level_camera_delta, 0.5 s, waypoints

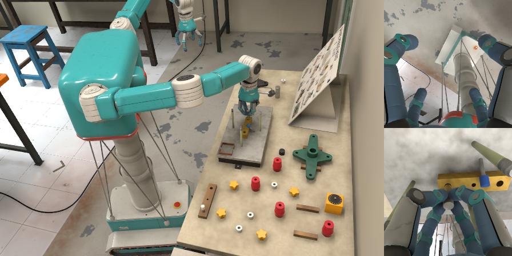R 119 882 1073, -3 100 0, -91 -3 -41, 8, tips 0 -10 122, 10 0 123, 0 11 123, -11 0 123. L -110 770 1495, -1 100 0, 94 1 -33, 95, tips 0 54 123, 54 0 123, 0 -54 123, -54 0 123. Base. Camera 983, -8 66 75, 99 13 0

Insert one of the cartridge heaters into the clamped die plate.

R500506499500500500492t500509495i484497491m501484491r516497491 L500500500500500500501t500500500i500500500m500500500r500500500 B500500500
